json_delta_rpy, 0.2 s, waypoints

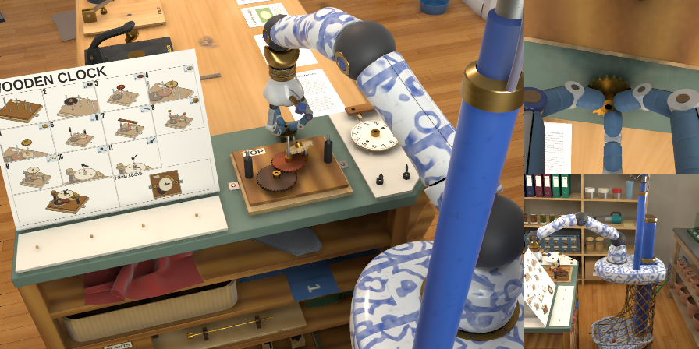R 637 132 929, 0 -1 -100, 40 92 -1, 10, tips 0 -16 132, 10 5 133, -9 7 132. Base. Camera -460 483 1788, 73 -19 -65, -29 -95 -5

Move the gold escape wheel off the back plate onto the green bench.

{"arm": {"position": {"x": 0.1, "y": 0.1, "z": -4.3}, "grip": 0.00, "thumb": {"thumb_x": 0.0, "thumb_y": 4.0, "thumb_z": -2.3}, "index": {"index_x": -7.5, "index_y": -5.5, "index_z": -5.8}, "middle": {"middle_x": 7.4, "middle_y": -4.2, "middle_z": -4.8}}}
